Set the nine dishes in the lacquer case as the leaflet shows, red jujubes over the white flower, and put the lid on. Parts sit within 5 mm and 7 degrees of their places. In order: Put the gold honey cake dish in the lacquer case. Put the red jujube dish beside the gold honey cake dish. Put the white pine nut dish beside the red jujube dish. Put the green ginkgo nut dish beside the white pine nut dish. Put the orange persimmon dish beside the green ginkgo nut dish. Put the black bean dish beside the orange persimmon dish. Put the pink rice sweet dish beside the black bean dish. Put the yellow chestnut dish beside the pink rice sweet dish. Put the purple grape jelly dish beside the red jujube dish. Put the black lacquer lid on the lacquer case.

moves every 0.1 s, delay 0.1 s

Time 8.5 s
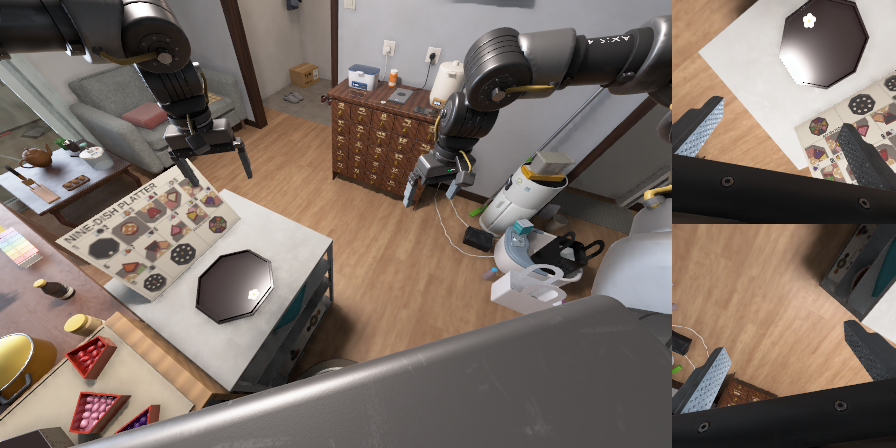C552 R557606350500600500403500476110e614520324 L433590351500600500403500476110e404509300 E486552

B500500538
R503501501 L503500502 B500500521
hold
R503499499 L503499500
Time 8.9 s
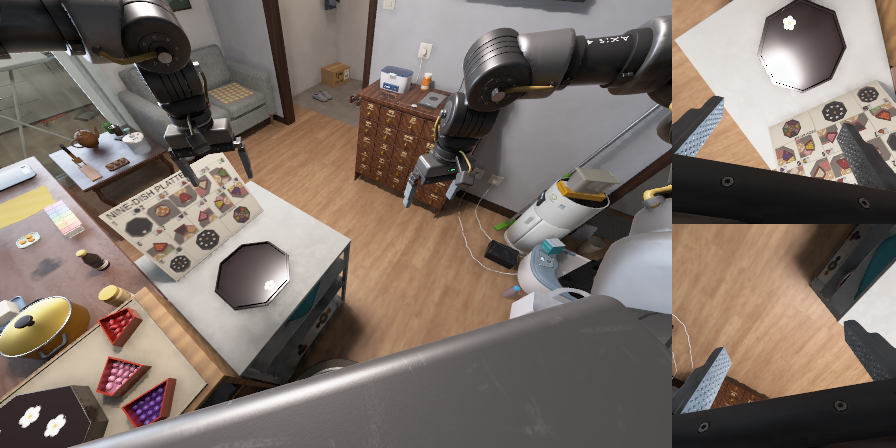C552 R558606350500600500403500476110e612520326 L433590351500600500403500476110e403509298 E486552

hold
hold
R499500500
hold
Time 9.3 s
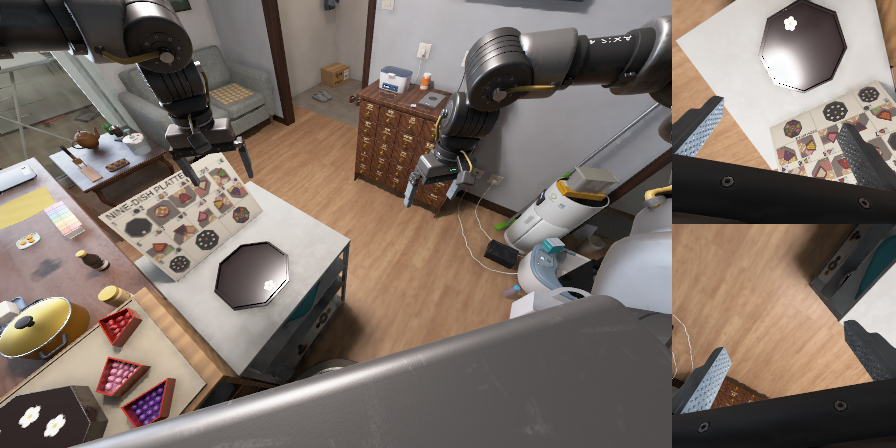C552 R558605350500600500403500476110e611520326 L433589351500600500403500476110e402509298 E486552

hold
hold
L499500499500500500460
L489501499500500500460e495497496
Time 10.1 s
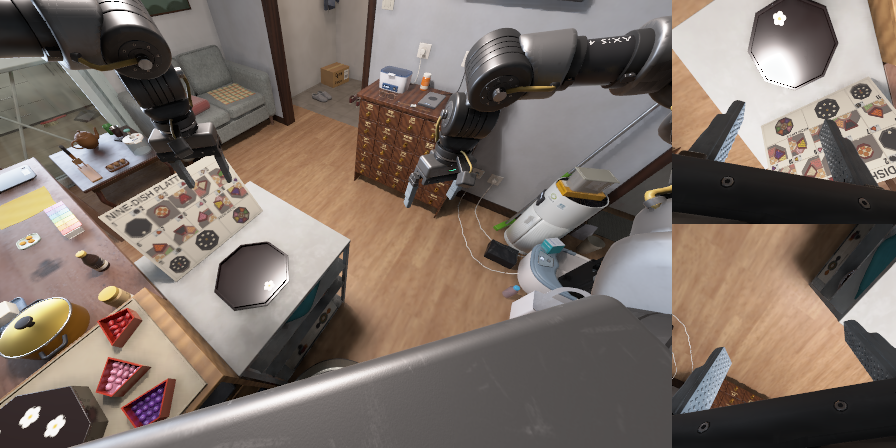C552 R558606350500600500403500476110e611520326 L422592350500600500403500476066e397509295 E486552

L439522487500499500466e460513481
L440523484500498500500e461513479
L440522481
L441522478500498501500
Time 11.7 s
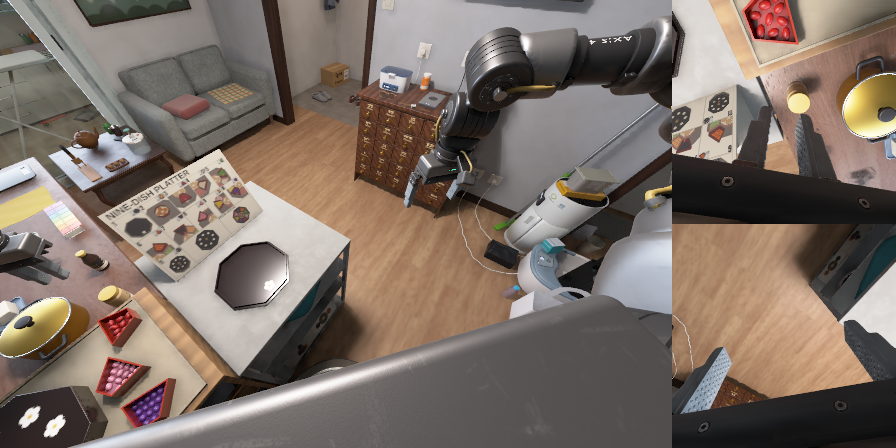C552 R558606350500600500403500476110e611520326 L334625301500600500407501463024e346534247 E486552

L461514449500497500500
L464514446500497500500e491522456
L466514444500497500500e493524454
L468513442500497501500
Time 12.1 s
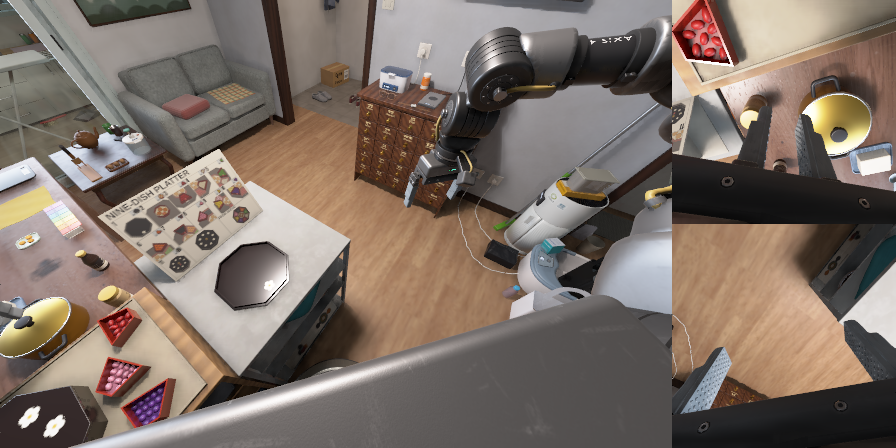C552 R558605350500600500403500476110e611520326 L319631280500600500409501459024e341541229 E486552

L471512442500497501500
L474512440499497500500
L476511440499497500500
L479510438499497500500
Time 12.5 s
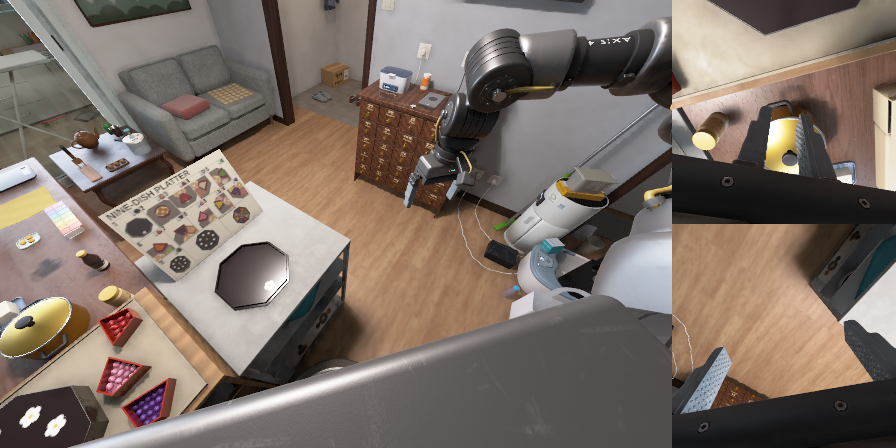C552 R558606350500600500403500476110e611521326 L309636259500600501410500456024e341550211 E486552

Re500500499 L482510437500497501500e508514459
L485510435500497501500e509506459
Re499499500 L486509431500497501500e511497460
L489507430500496500500e511490463
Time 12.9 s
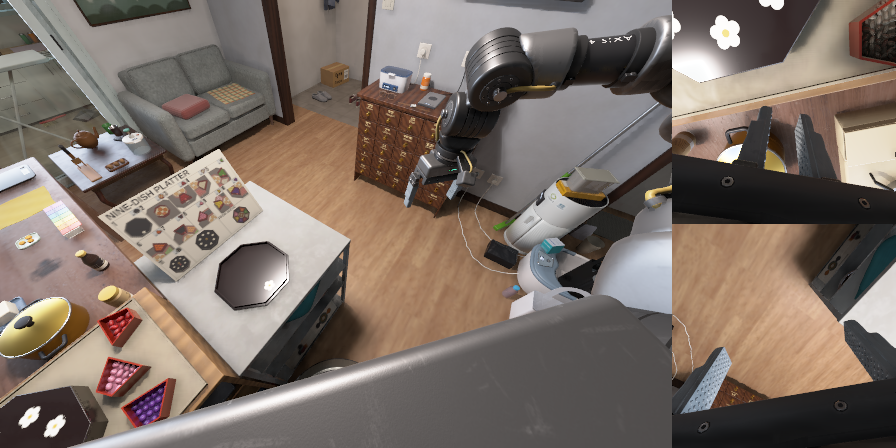C552 R558606350500600500403500476110e612521326 L301640230500600500413500452024e344556195 E486552

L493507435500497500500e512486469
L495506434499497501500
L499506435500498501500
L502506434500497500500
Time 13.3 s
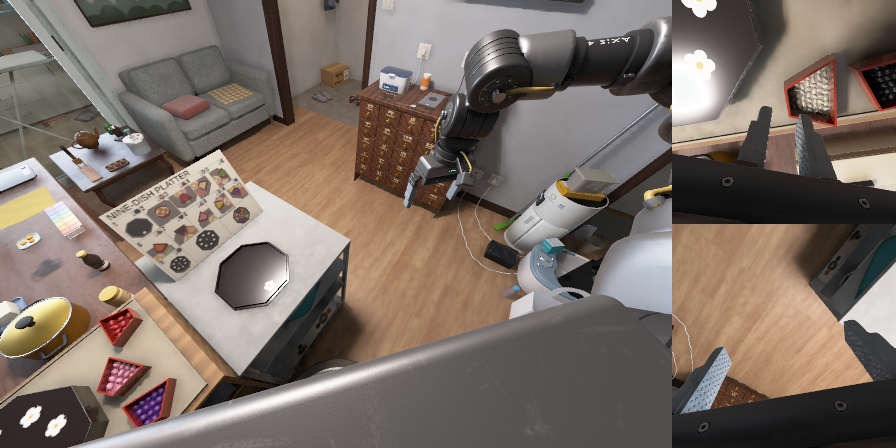C552 R558606350500600500403500476110e611520326 L298643207500600500414500448024e348552181 E486552

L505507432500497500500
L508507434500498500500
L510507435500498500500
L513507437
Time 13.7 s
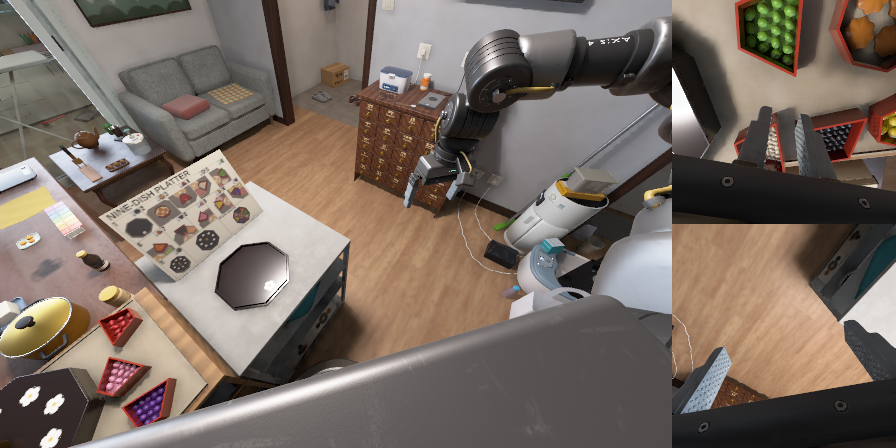C552 R558606350500600500403500476110e611520326 L300646177500600500416500445024e355550170 E486552

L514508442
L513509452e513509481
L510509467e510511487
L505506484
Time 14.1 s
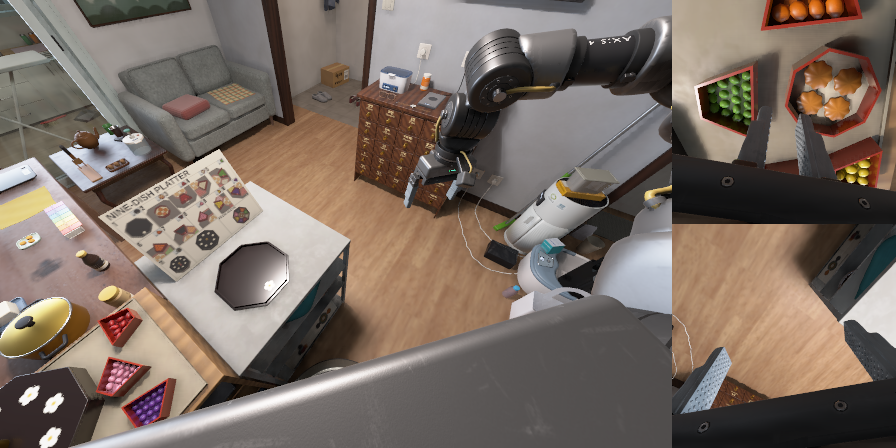C552 R558606350500600500403500476110e611520326 L306649155500600501417500445024e360550161 E486552

L502502495
hold
hold
L500499500
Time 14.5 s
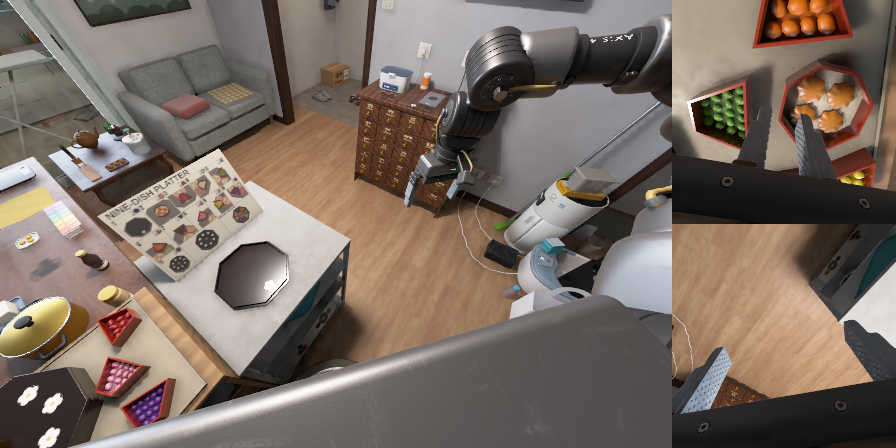C552 R558605350500600500403500476110e611520326 L307650153500600500417500445024e362552159 E486552

hold
L500501500
L500506500
L500512501
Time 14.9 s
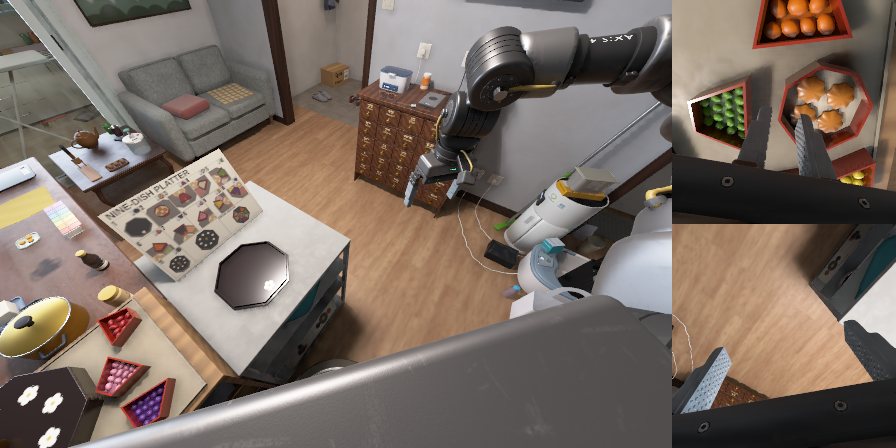C552 R558605350500600500403500476110e611520326 L307650153500600500417500445024e362552160 E486552

L500519501500499500500
L500523500
L500520499
L500515499500500500476
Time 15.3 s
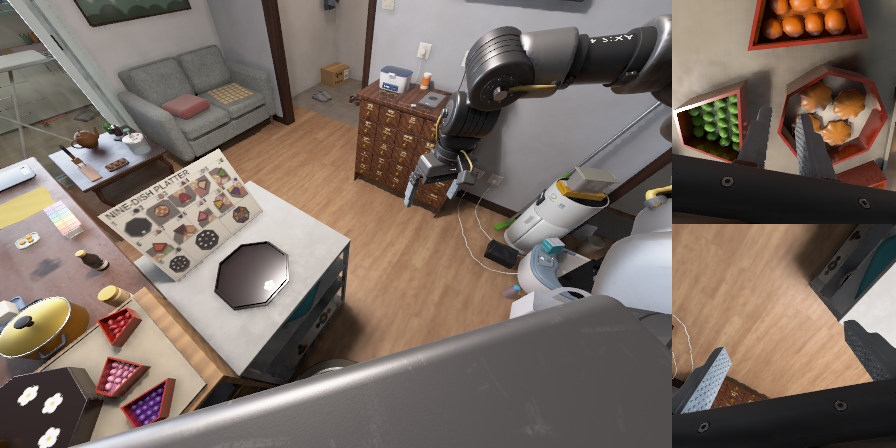C552 R558605350500600500403500476110e611520326 L306657153500600500417500444024e361557161 E486552

L500508500
hold
hold
L500500500
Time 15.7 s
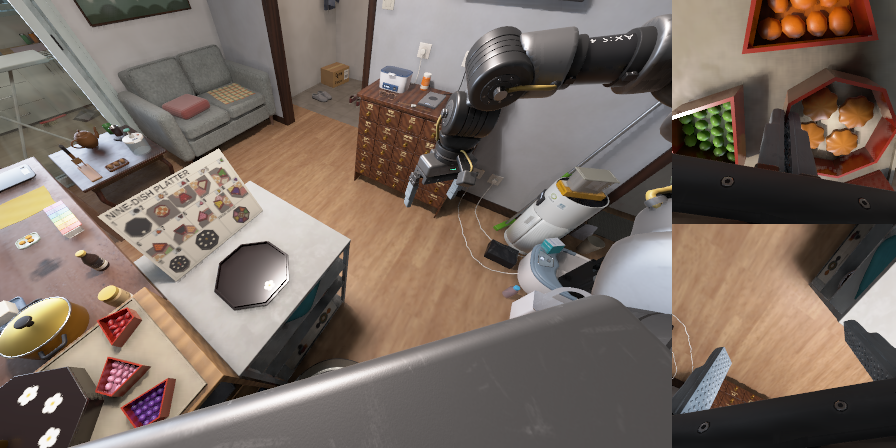C552 R558605350500600500403500476110e611520326 L307661153500600501417500444002e360560162 E486552

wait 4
L500489500
L500477500
L500467503
L500464511
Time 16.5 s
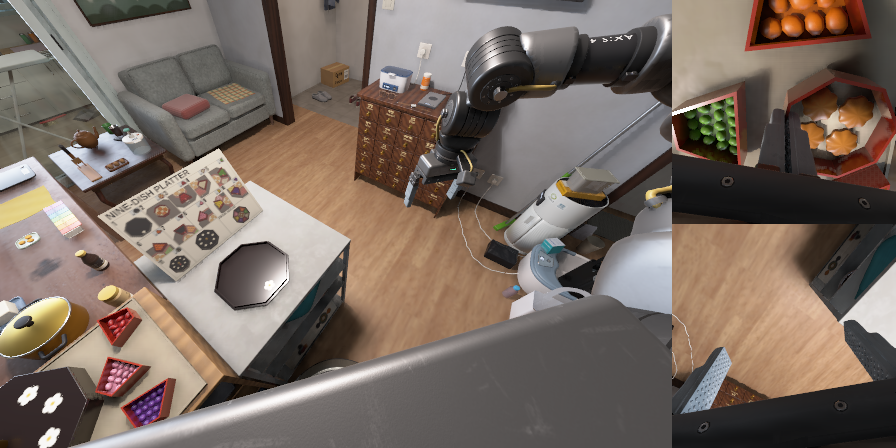C552 R558605350500600500403500476110e612520326 L307657153500600500417500444002e361557161 E486552

L498468528
L496476546
L495485560500501500500
L496491566500502500500
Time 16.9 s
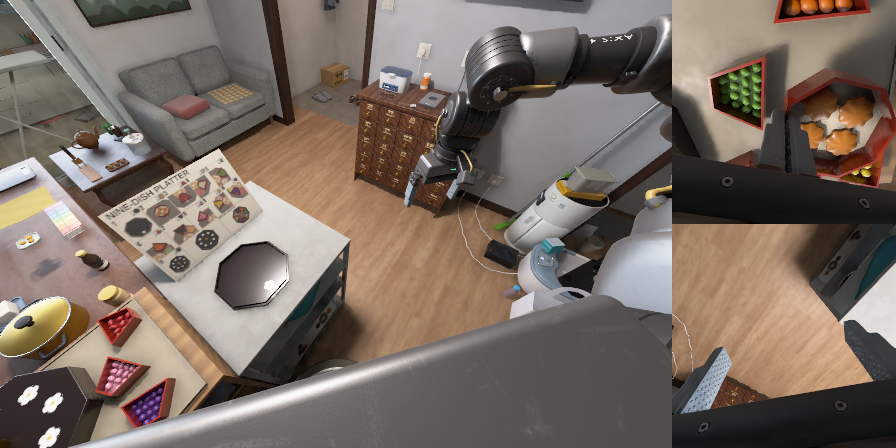C552 R558605350500600500403500476110e611520326 L305644163500600500417500444002e361548161 E486552

L499495567500503500500
L501496567500503500500
L503497567500504500500
L504498566500504500500
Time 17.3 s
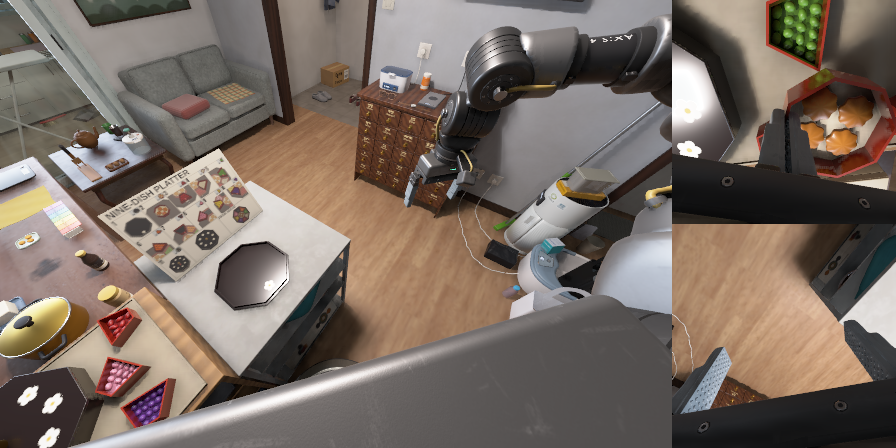C552 R558605350500600500403500476110e611520326 L305642190500600500415500447002e356547168 E486552

L507498567500504500500
L509498566500504500500
L512499566501504500500
L514499565501504500500
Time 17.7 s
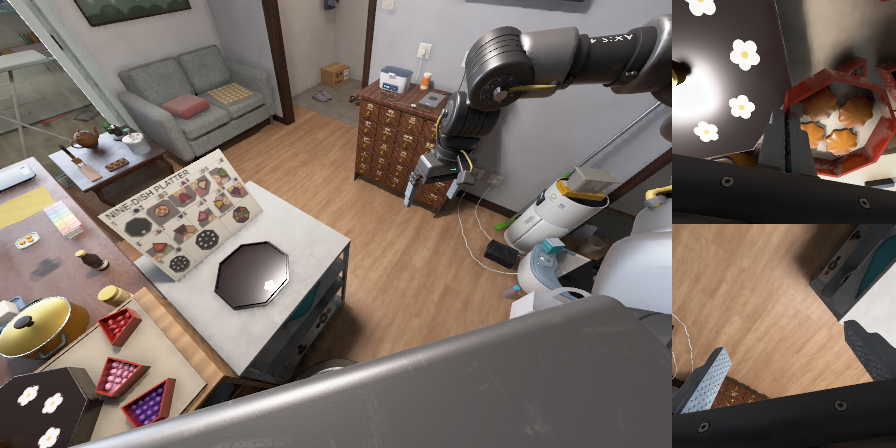C552 R558605350500600500403500476110e611520326 L307641217500600500413500451002e349549180 E486552

L518498565500504500500
L520498564500504500500
L523499563500504500500
L526500562500504500500
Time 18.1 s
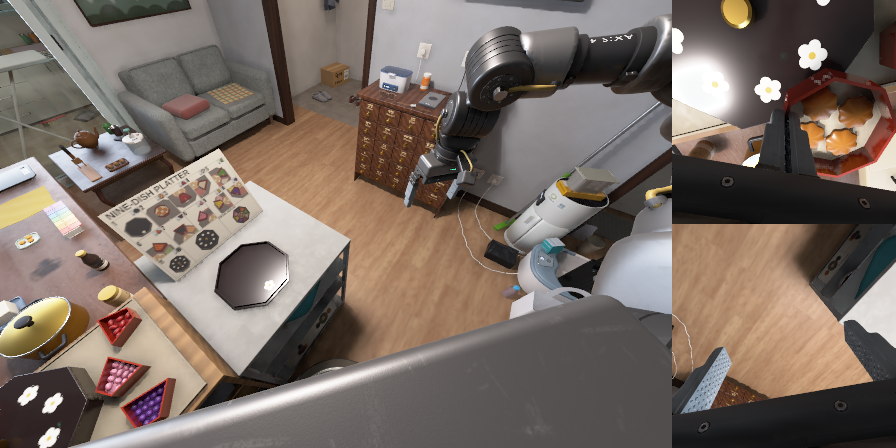C552 R558605350500600500403500476110e611520326 L313641243500600500410500456002e344552195 E486552

L529500560500503500500
L532499560501504500500e494504545
L535499557500504500500e497503546
L538499556500504500500e499502549
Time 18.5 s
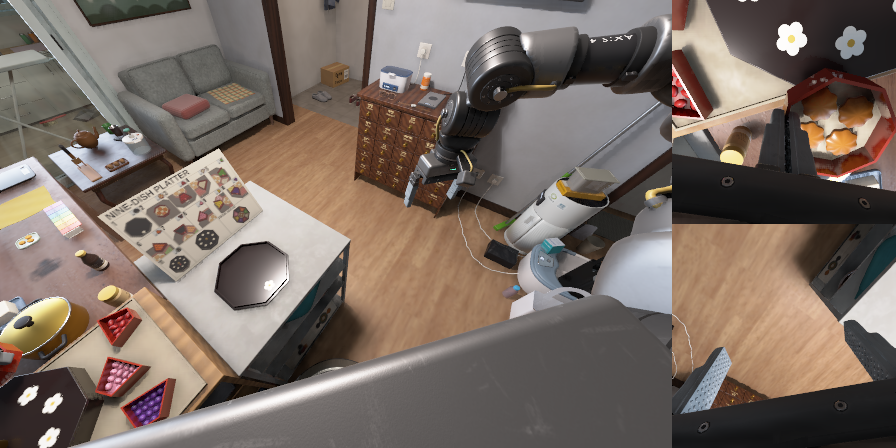C552 R558605350500600500403500476110e611520326 L324641267500600500408500461002e341555212 E486552

L541500553500504500500e502504548
L544501552501504500500e504497549
L546503548500504500500e507490551
L547503546500503500500e510487553
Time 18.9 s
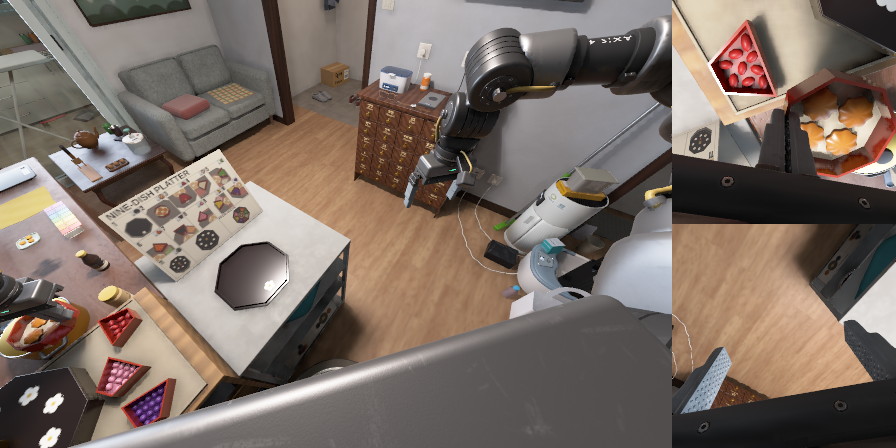C552 R558606350500600500403500476110e611520326 L338641287500600500406500465002e341556232 E486552

L549502543500503500500e513492551
L552503542500504500500e517498551
L553505538500504500500e519503549
Re500500500 L556506537501504500500e523500550
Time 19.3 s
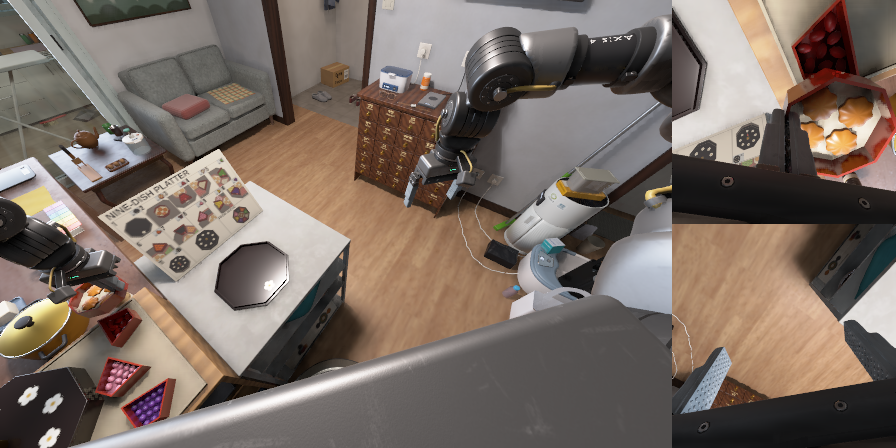C552 R558605350500600500403500476110e611520326 L360643307500600500404500470002e346552253 E486552

L557507535501504500500e526498549
L557510533500504500500e531501549
L556516529500504500500e533508547
L557521527500504500500
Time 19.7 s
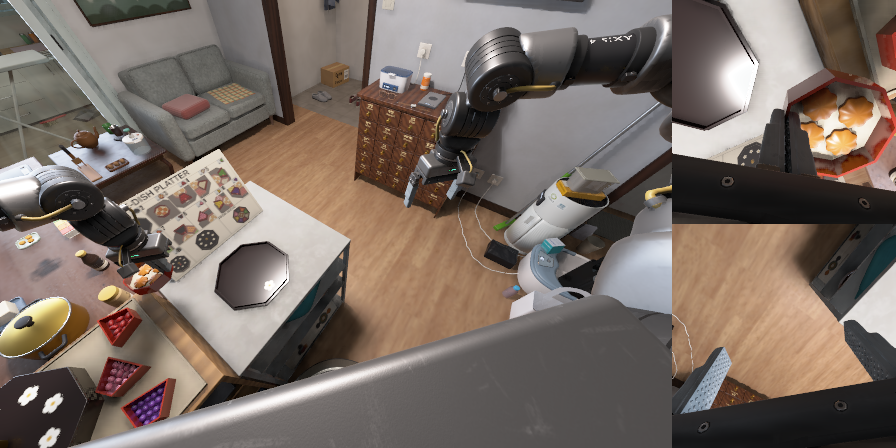C552 R558606350500600500403500476110e611520326 L383646322500600500403500476002e356552273 E486552

L556525524501504500500
L557526522501503500500
L557527521500503500500
L558527520500502500500
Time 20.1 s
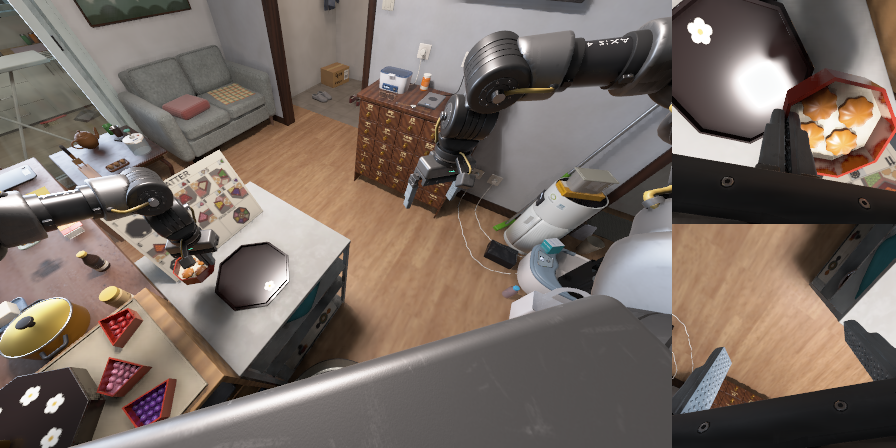C552 R558606350500600500403500476110e611521326 L405657332500600500402500481002e372561290 E486552

L556528518500502500500
L552528515
L539526511
L525522507501500500500
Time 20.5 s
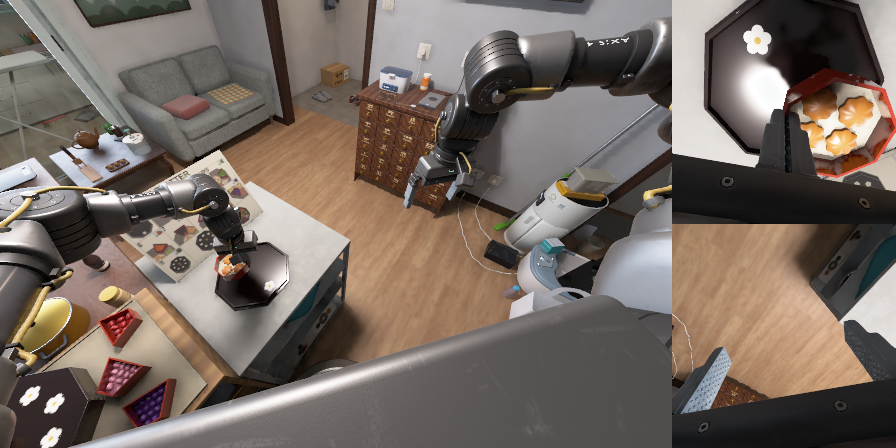C552 R558606350500600500403500476110e611520326 L428668340500600499401500483002e390571302 E486552

L510513503
L503505500
hold
hold
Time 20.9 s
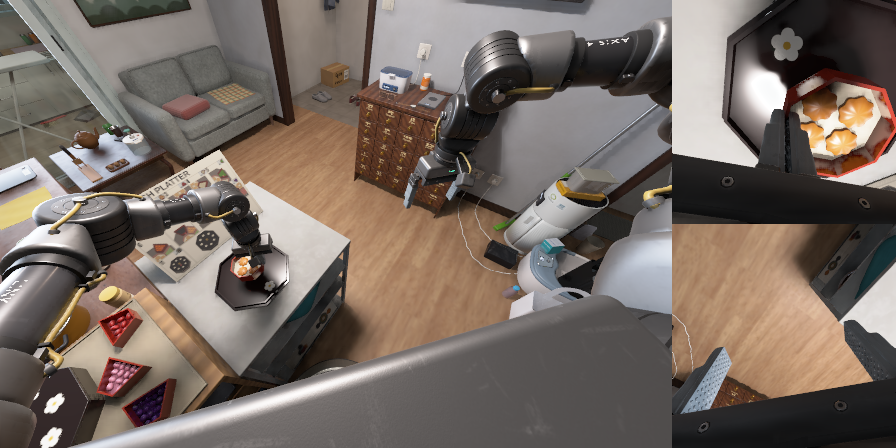C552 R558606350500600500403500476110e611520326 L435674342500600500401500483002e397576304 E486552

hold
L500504501
L499510501
L499514501
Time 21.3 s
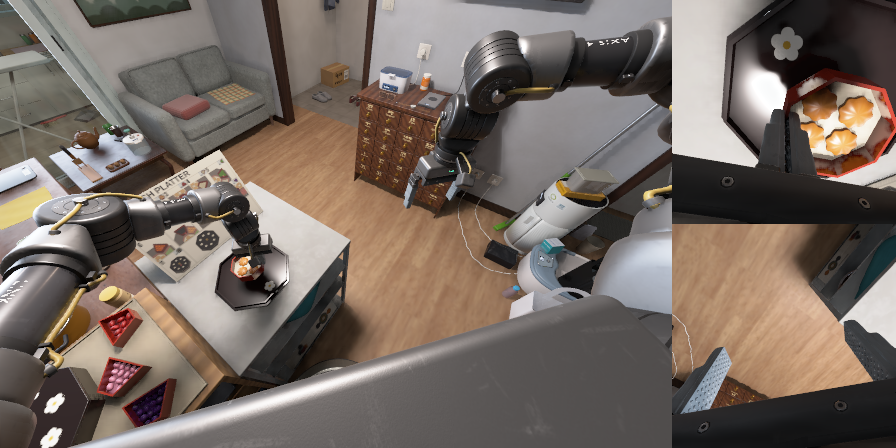C552 R558606350500600500403500476110e611521326 L435675342500600500401500483002e397576304 E486552

L499514501500499501500
L500515501
L500515501
L500514500
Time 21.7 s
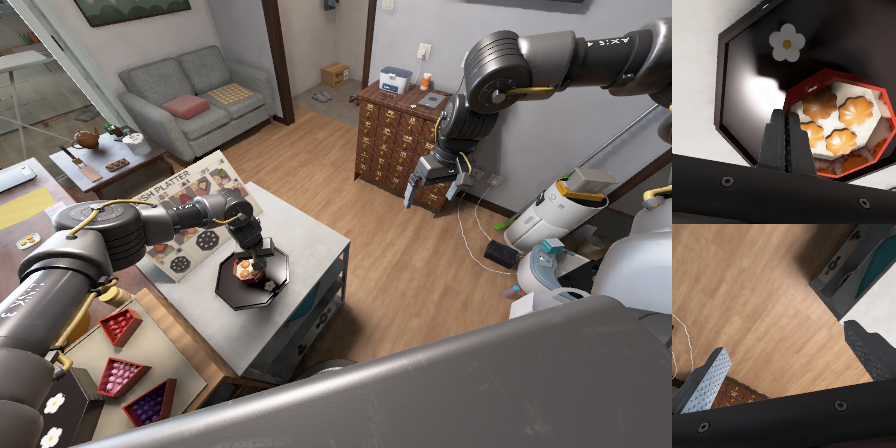C552 R558606350500600500403500476110e611521326 L434682343500600500402500483002e400580304 E486552

L500511500
L500508500
L500506499
hold
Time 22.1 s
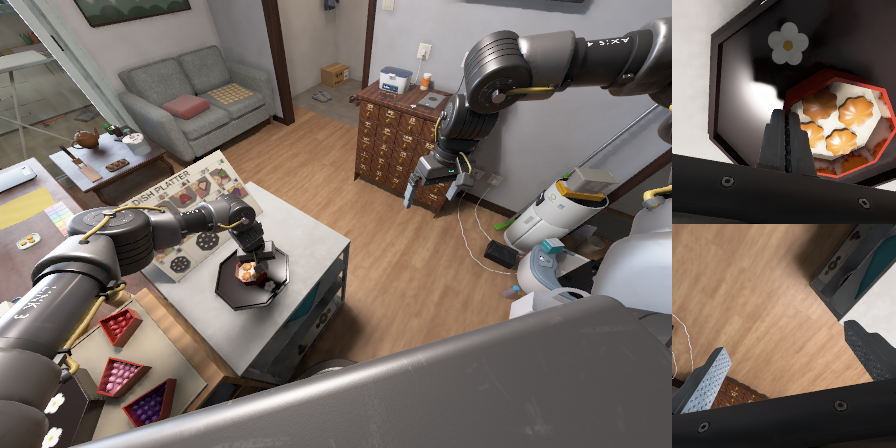C552 R558606350500600500403500476110e611521326 L434686343500600500402500483002e402583303 E486552

hold
L500500500
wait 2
L500500500500500500515
hold
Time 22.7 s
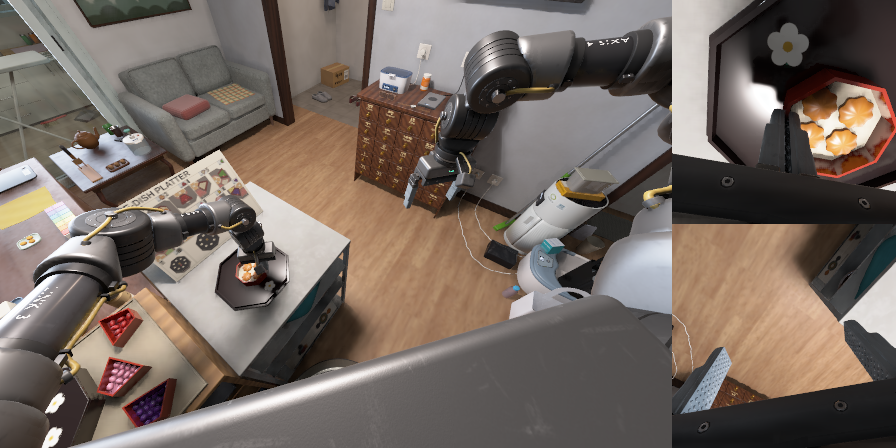C552 R558606350500600500403500476110e611521326 L434687343500600500402500483002e402584303 E486552

hold
hold
L500494500
L500483500e493486503
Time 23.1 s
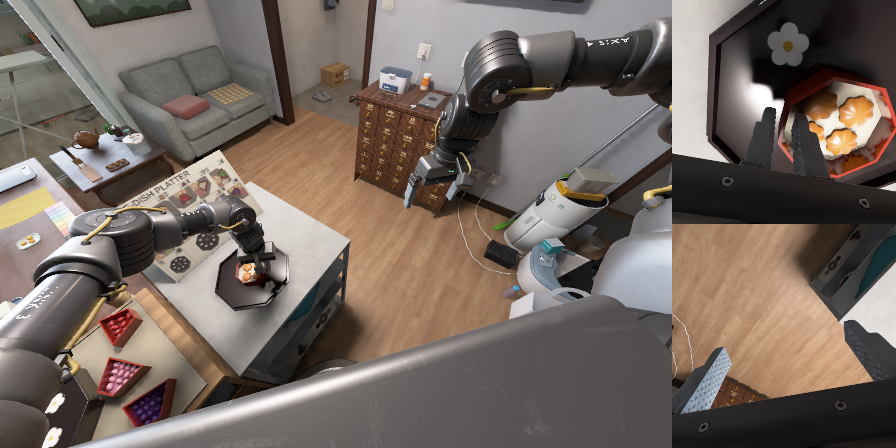C552 R558606350500600500403500476110e611521326 L434687343500600500402500483017e402584303 E486552

L494474496500501500500
L484471488500504500500
L471472480500514499500
L458473471499528500500
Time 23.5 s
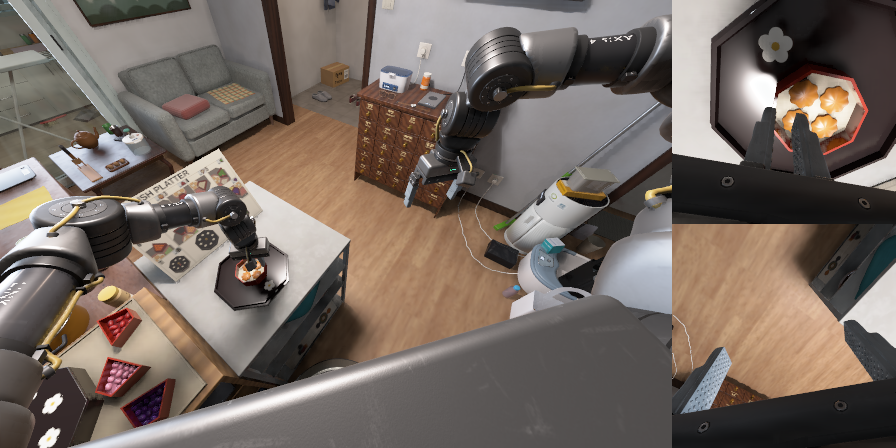C552 R558606350500600500403500476110e611520326 L430676340499600501401499487017e396577303 E486552

L450474466499540500500
L448474464499548500500e449467470
L447475463499552500500e452465467
L447476463499552500500e454467461
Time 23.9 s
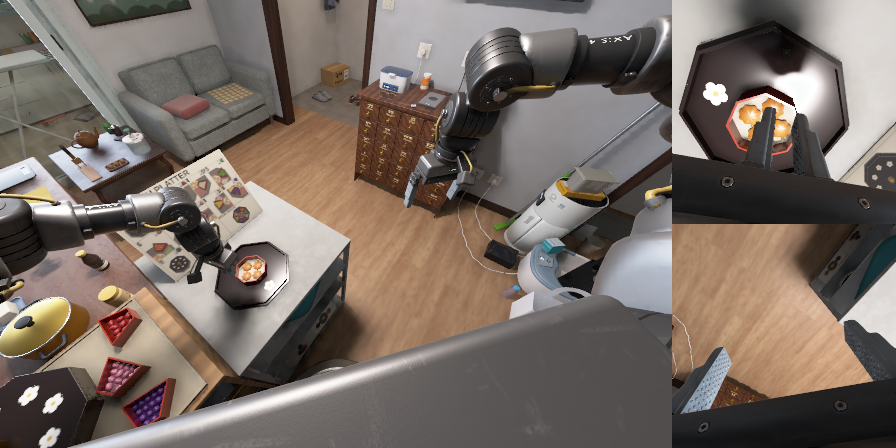C552 R558606350500600500403500476110e611520326 L411665326500600500409499542017e376565293 E486552

L447477463499552500500e457472457
L447477463499551500500e461472455
L447479462499552500500e463480449
L447480463500552500500e465487443
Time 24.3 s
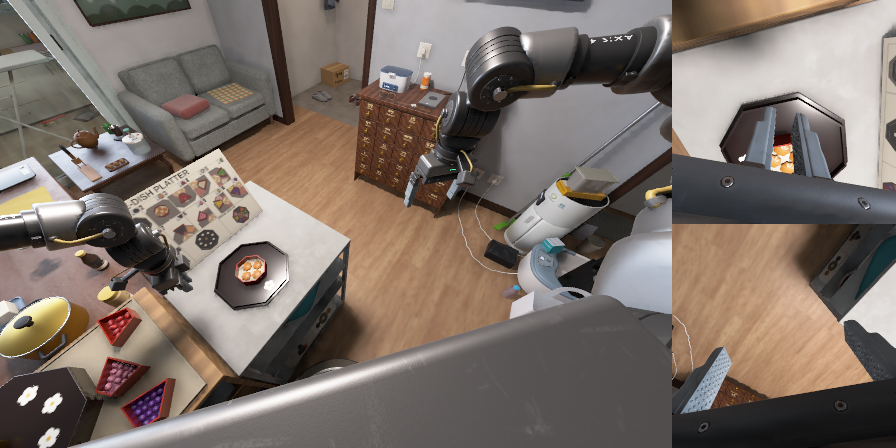C552 R558605350500600500403500476110e611520326 L390655311500600500460500592017e358553276 E486552

L446484462499553500500e469493441
L445487463500552500500e474499439
L445493462499547500500
L445496462500540500500
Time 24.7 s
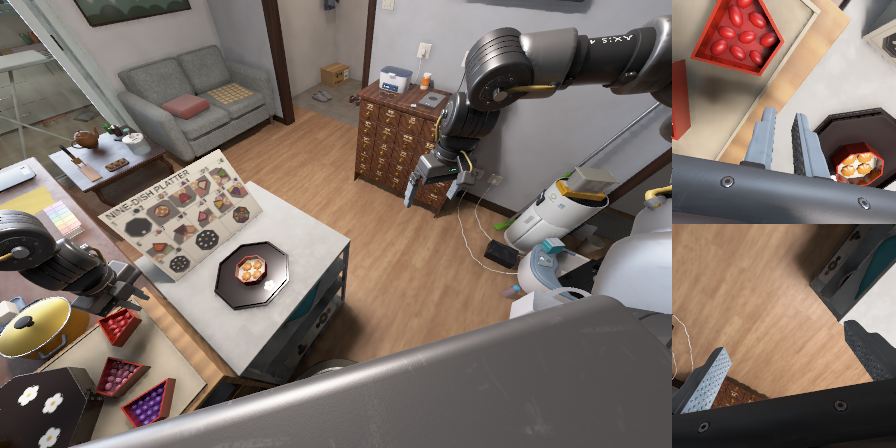C552 R558605350500600500403500476110e611520326 L371650298500600500522500597017e346549252 E486552

L453500467500528500500
L464503474500514501500
L478504485500505501500
L490502493
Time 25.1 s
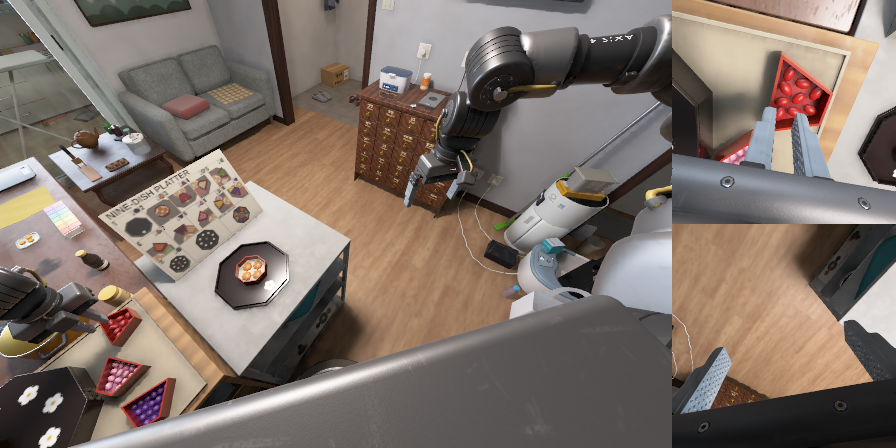C552 R558605350500600500403500476110e611520326 L351650284500600500560500580017e341550233 E486552

hold
hold
hold
L500506500
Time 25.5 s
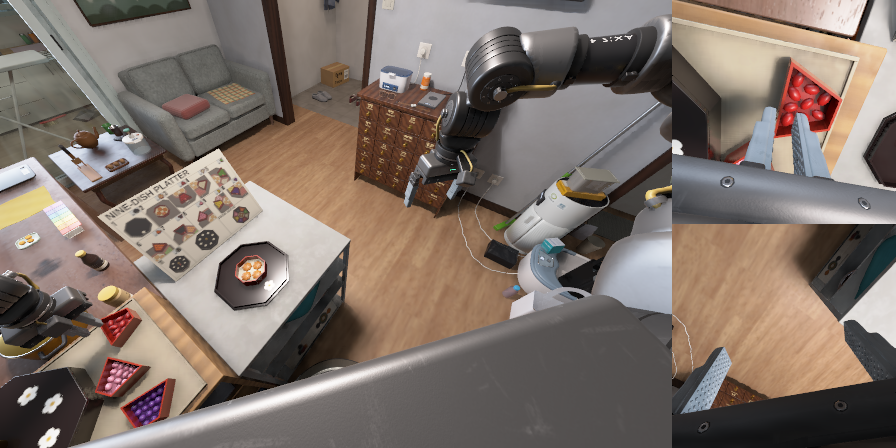C552 R558605350500600500403500476110e611520326 L349650283500600500560500580017e341551230 E486552

L499513500
L499520500
L499523500
L500521500
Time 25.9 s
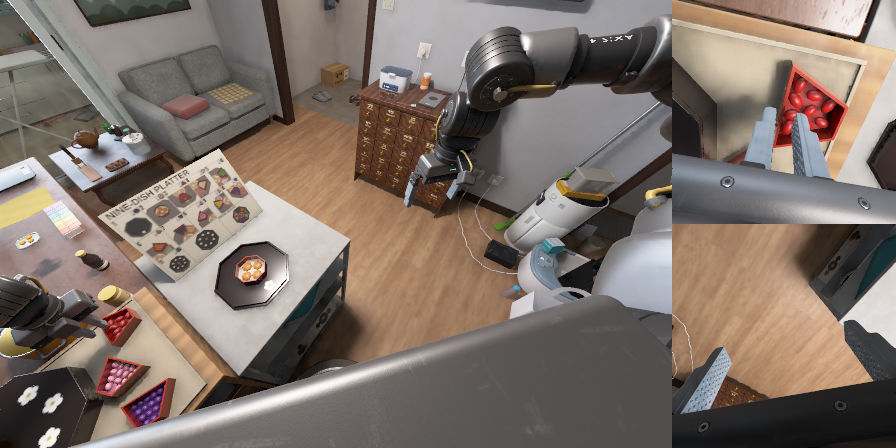C552 R558605350500600500403500476110e611520326 L349656283500600500560500580017e341552232 E486552

L500515500500500500483
L500508500
L500503499
hold
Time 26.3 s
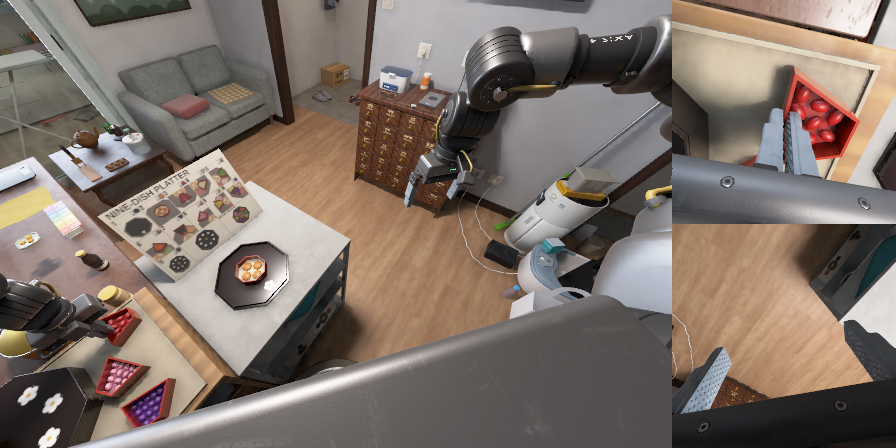C552 R558605350500600500403500476110e611520326 L349661283500600500560500580002e341555234 E486552

hold
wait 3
L500490500
L501478500
L503467502
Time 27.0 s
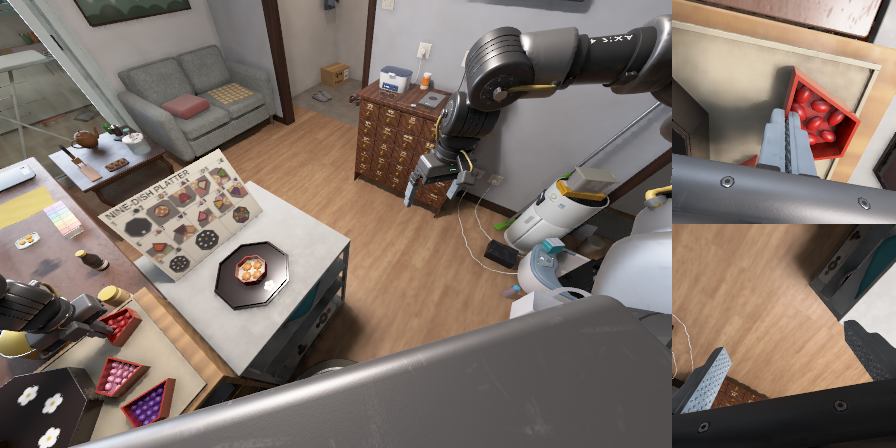C552 R558605350500600500403500476110e611520326 L349660282500600500560500580002e341555234 E486552

L509465504500499500500
L524472510500496500500
L540483516499490500500
L552491522499481500500
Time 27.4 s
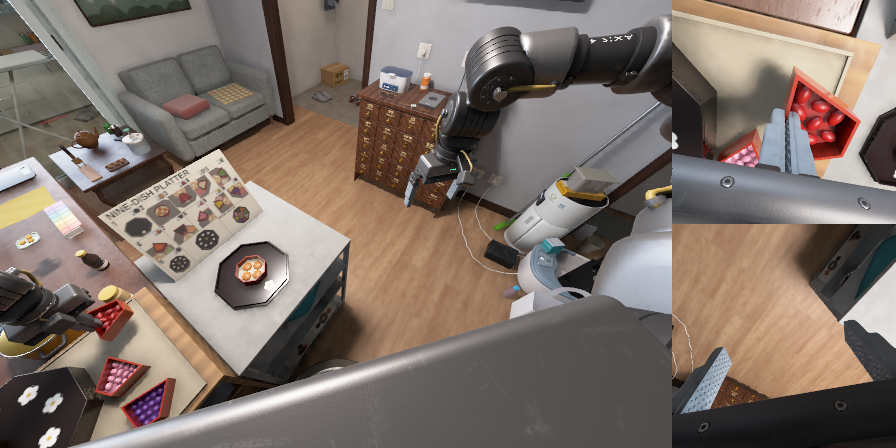C552 R558605350500600500403500476110e611520326 L352648284500600501559500581002e341551232 E486552

L559495526500473500500
L562501525500469499500
L562506525500467499500
L560511524500467499500e524506558
